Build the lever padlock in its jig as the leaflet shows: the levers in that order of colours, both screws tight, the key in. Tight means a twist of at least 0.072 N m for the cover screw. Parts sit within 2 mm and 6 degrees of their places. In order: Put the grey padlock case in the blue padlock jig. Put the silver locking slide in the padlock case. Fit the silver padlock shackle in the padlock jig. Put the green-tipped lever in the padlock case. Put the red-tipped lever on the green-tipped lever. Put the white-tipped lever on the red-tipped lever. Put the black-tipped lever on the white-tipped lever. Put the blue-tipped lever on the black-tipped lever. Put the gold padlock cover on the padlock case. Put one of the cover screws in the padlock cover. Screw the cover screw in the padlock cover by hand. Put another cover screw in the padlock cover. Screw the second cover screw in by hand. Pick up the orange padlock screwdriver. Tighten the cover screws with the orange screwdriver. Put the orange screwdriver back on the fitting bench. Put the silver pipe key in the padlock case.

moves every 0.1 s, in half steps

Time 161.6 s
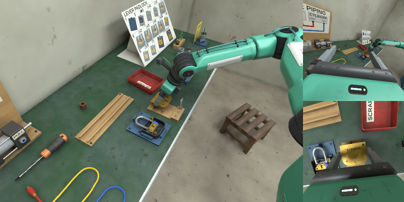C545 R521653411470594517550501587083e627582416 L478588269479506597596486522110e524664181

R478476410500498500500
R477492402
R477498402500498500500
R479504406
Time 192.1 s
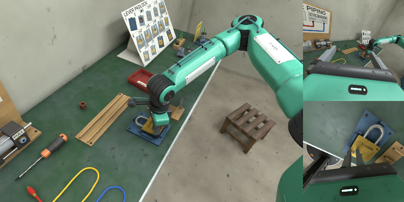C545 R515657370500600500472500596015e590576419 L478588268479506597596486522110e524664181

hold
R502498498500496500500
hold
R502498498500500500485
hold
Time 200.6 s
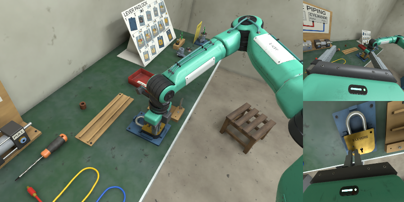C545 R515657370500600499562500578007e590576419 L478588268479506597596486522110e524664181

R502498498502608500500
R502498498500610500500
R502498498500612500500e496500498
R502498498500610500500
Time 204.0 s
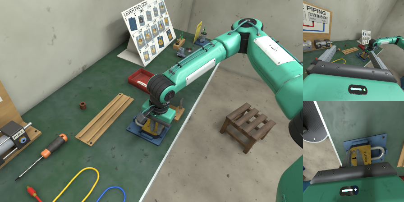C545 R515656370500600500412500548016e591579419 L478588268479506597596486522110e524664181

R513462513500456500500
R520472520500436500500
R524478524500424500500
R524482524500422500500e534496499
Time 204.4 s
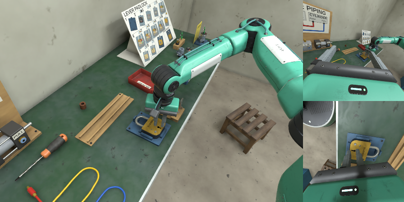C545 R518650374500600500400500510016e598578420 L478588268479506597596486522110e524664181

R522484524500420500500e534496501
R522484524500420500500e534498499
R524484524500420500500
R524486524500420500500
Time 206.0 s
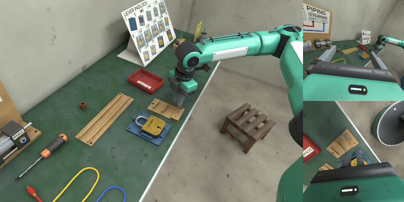C545 R537642396500600499559499419016e628581416 L478588268479506597596486522110e523664181

R520526522502428500500e517508492
R518552518502438500500e512504495
R513560509500462500500
R506550503500484500500
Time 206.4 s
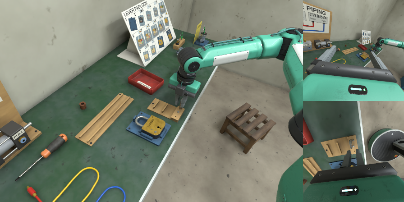C545 R540651400500600499587500451016e631583415 L478588268479506597596486522110e524664181

R502534500
R502518498
R502506496
hold
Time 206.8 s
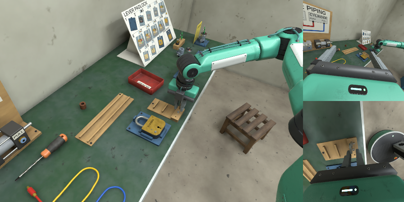C545 R540656401500600499588500452016e631582416 L478588268479506597596486522110e524664181

R502498498
hold
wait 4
R502510498
R502520500
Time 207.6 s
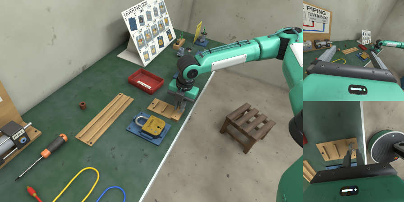C545 R541658401500600500588500452016e630582416 L478588268479506597596486522110e524664181

R502522500
R500514498
hold
hold
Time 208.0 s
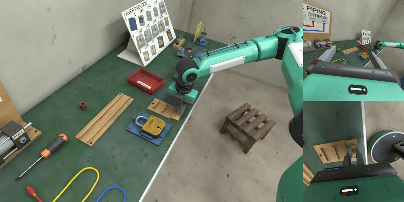C545 R540661401500600500588500452016e629582416 L478588268479506597596486522110e524664181

R502498498502500502484
hold
R502498498500500500500
hold
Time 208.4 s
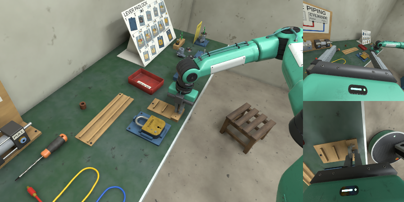C545 R540661401500600500588500452008e630582416 L478588268479506597596486522110e524664181

hold
hold
R502476498
R498454498500496500500
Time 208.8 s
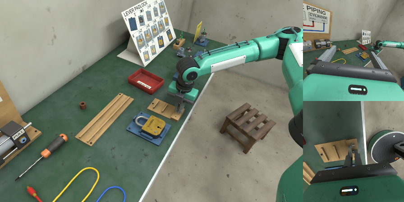C545 R540658401500600500588500452008e630582416 L478588269479506597596486522110e524664181

R489440493500474500500
R477440488500450500500
R468458485500432500500
R464480485500424500500
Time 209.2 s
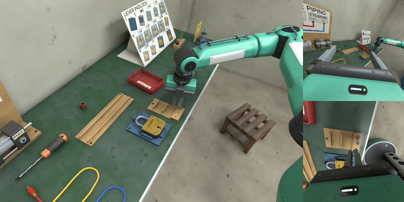C545 R535648399500600500599500488008e627581417 L478588268479506597596486522110e524664181

R464492483500420500500
R464494481500420500500
R462494483500420502500
R462496483500420502500
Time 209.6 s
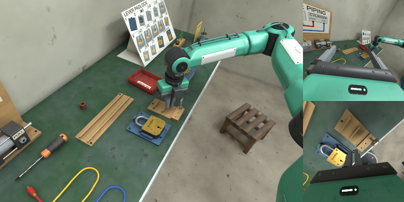C545 R527648395500600500589500545008e618580418 L478588268479506597596486522110e524664181

R464498483500420500500
R464500483500420500500e452488506 Le500500498
R464500483500420500500 Le501502506
R464500483500422502500
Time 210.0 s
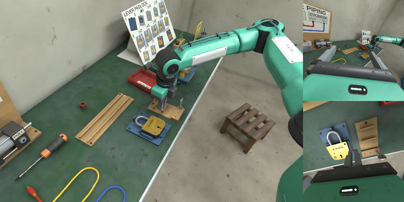C545 R519648392500600500550500586008e609578420 L478588268479506597596486522110e524664181

R466504483500422500500
R466506485500424500500
R473512486500438500500
R483516490500458500500
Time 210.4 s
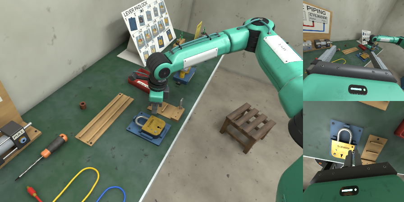C545 R513651389500600500504500600008e600578420 L478588268479506597596486522110e524664181

R491516493500478500500
R498512496
R502506498500498502500
R502500498500498500500
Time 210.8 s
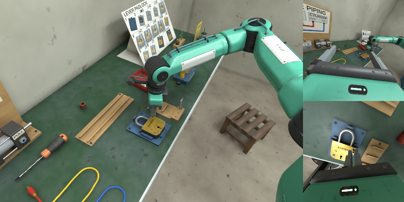C545 R512653389500600500497500600008e598578420 L478588268479506597596486522110e524664181

R502498498
hold
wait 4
R502500498
R502504498
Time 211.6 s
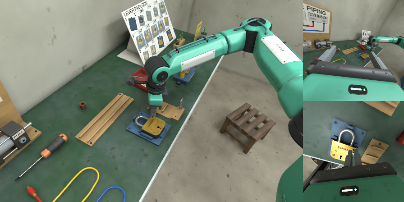C545 R512653389500600500497500600008e598578420 L478588268479506597596486522110e524664181

R502504498
hold
R500500498
hold
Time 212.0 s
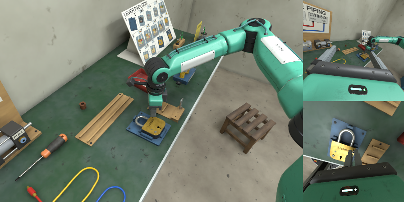C545 R512654389500600500497500600008e598578420 L478588268479506597596486522110e524664181

R502502498
R502504498
R502506498
R502506498
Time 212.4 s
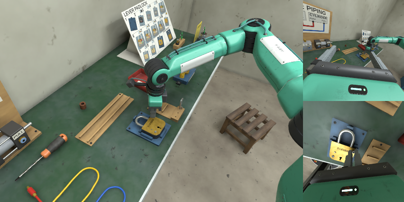C545 R512655389500600500497500600008e597578420 L478588268479506597596486522110e524664181

R502506498
R502508498
hold
R502498498
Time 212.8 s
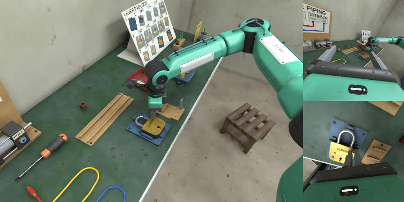C545 R512657389500600500497500600008e597579420 L478588268479506597596486522110e524664181

hold
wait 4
R502498498500544500500
R502498498500590500500
R502498498502608500500
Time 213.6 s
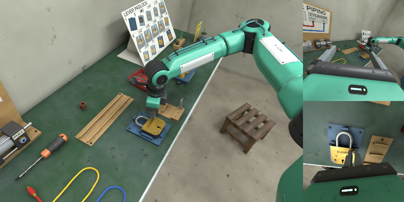C545 R512657389500600499527501596008e597579420 L478588268479506597596486522110e524664181

R502498498502610500500
R502498498502610500500e494498503
R502498498502610500500
R502498498502610500500
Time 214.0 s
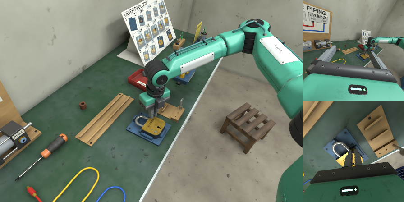C545 R512657389500600500588500548008e597579420 L478587268479506597596486522110e524664181

R502498498502610500500
R502498498502610500500e494496501 Le498500500
R502498498500610500500
R502498498500612500500
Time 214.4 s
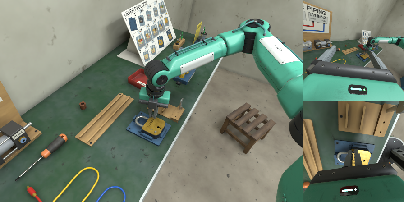C545 R512657389500600500596500471008e597579420 L478588268479506597596486522110e524664181

R502498498502610500500
R502498498502610500500
R502498498500610500500e492498501
R502498498500610500500
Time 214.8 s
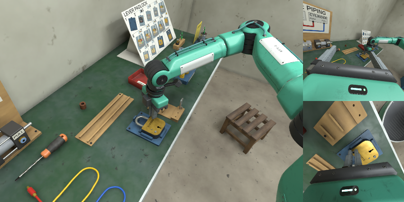C545 R512657389501600500546499411008e598580420 L478588268479506597596486522110e524664181

R500498498502610500500
R500498498502610500500
R500498498500610500500
R502498498500610500500e498496500 Le498500500
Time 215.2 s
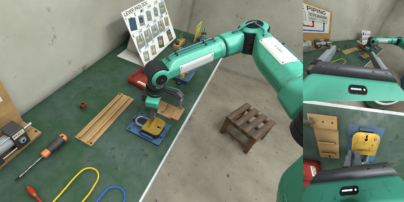C545 R512657389501600499468499405008e597580420 L478588268479506597596486522110e524664181

R502498498502610500500
R502498498502612500500
R502498498502610500500
R502498498502610500500
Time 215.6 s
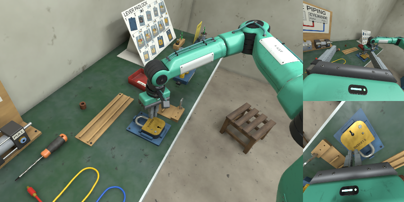C545 R512657389500600499410500456008e598580420 L478588268479506597596486522110e524664181

R502498498502610500500e496496500 Le498500500
R502498498502610500500
R502498498502610500500
R502498498500610500500
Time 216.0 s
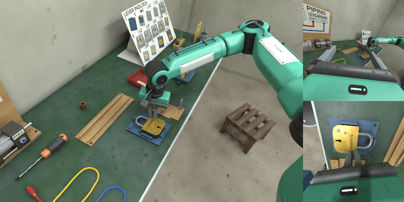C545 R512657389500600500406501534008e597580420 L478588268479506597596486522110e524664181

R502498498500602500510
R502498498502568500508
hold
R500496498500504502500
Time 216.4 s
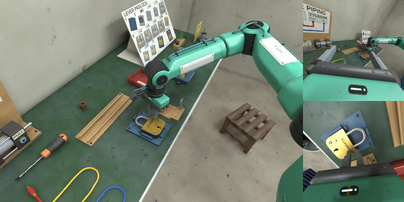C545 R512657389500600500433501575016e598581420 L478588268479506597596486522110e524664181

R500498498500492502500
R502498498500456500500e494494501
R502498498500416500500 Le498502504
R500496498498396500500
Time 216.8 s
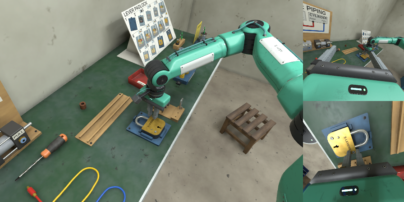C545 R512657389500600499414500551016e598580420 L478588268479506597596486522110e524664181

R502498498498392500500e494498501
R502496500500392500500
R502498498500390500500
R502498498500390500500
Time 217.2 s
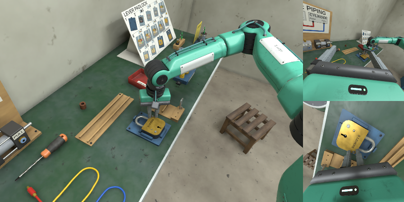C545 R512657389500600499403500476016e598580420 L478588268479506597596486522110e524664181

R502498498498388500500
R502498498498390500500e494496501 Le498500500
R502498498500390500500
R502496498500390500500
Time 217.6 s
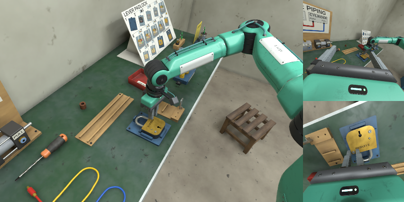C545 R512657389500600499449499414016e597580420 L478588268479506597596486522110e524664181

R502498498500390500500
R500498498498390500500
R502498498498392500500e494494501 Le498500500
R502498498500390500500
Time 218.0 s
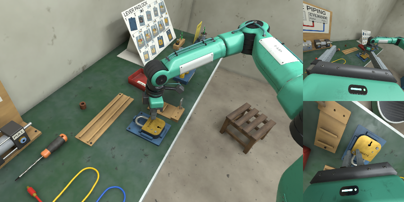C545 R512657389501600499525499403016e597580420 L478588268479506597596486522110e524664181

R500496498500390502500
R502498498500390500500
R502498500500390500500
R502498498498390500500e496496500 Le498500500
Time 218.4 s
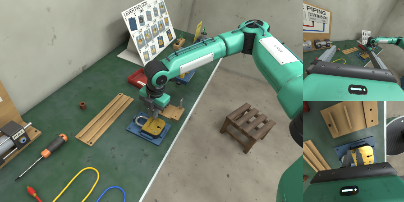C545 R512657389501600500587499450016e597580420 L478588268479506597596486522110e524664181

R502496498498390500500
R502496498500390500500
R502498498500392500500
R500498498498390500500
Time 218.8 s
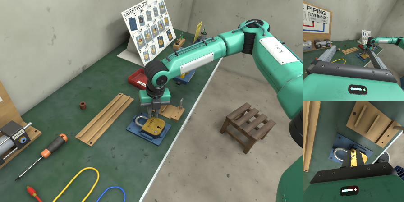C545 R512657389501600500596499527016e597580420 L478588268479506597596486522110e524664181

R500498498498390500500e496494500 Le498500500
R502498498500390502500
R502496498500390502500
R502498498498392500500
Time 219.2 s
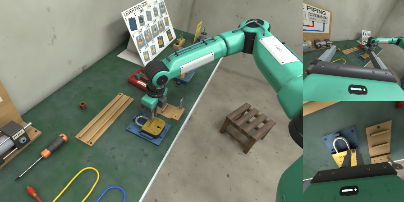C545 R512657389500600500548500588016e597579420 L478588268479506597596486522110e524664181

R502498498498398500500
R502498498500434500500
hold
R500496498500496500500
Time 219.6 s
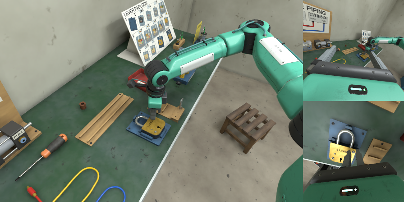C545 R512657389500600500501500600016e598580420 L478588268479506597596486522110e524664181

hold
R500498498500500500484
R502498498
hold
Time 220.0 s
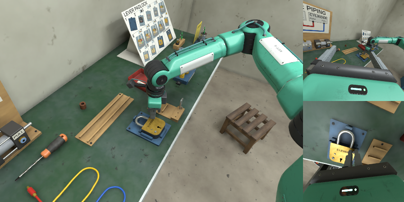C545 R512657389500600500501500600007e597580420 L478588268479506597596486522110e524664181

hold
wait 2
R502498498500544500500e496496502
R502498498502588500500
R502498498502608500500
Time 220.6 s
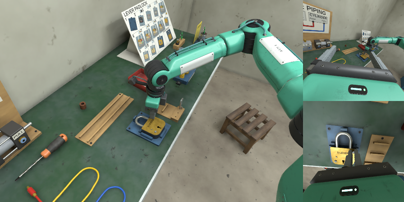C545 R512657389500600500531500595007e597579420 L478587268479506597596486522110e524663181

R502498498502610500500
R502498498502608500500e494496501 Le498500500
R502498498502610500500
R502498498502608500500
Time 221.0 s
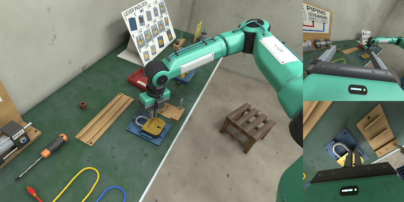C545 R512657389500600500589500545007e597579420 L478588268479506597596486522110e524664181

R502498498502610500500
R502498498500610500500
R502498498500610500500e494496501 Le498500500
R502498498502608500500
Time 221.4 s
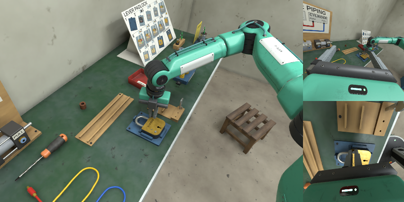C545 R512657389500600500595500468007e597580420 L478588268479506597596486522110e524664181

R502498498502610498500
R502498498500610500500
R502498498500608500500
R502498498502610500500e496500502
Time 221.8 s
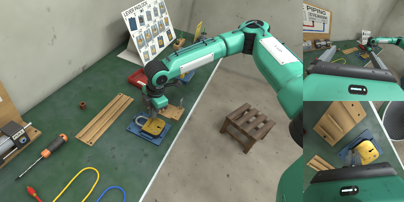C545 R512657389501600499544499410007e598580420 L478588268479506597596486522110e524664181

R502498498502610500500
R500498498502610500500
R500498498500610500500e496498502
R500498498500610500500
